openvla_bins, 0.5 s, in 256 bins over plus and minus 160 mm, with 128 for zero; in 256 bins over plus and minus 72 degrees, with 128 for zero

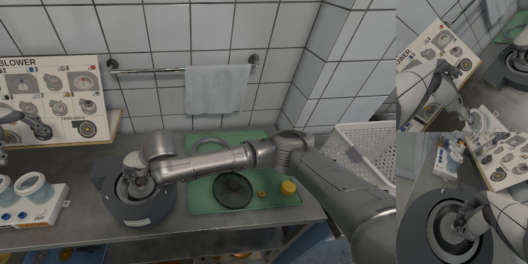R -203 167 642, 0 73 68, -92 -27 29, 21, tips 15 31 134, 27 67 135, 7 69 135, -11 47 60. L -479 36 520, 0 72 69, -26 67 -70, 104, tips 9 10 133, 25 -112 135, 6 -113 135, -11 -113 131. Base. Camera 663, 0 -73 -69

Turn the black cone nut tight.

128 128 128 128 158 156 13 128 128 128 128 128 128 128 127 127 128 128 128 128 128 128 128 128 128 255 128 128 128 128 128 128 128 128 128 128 128 128 128 128 128
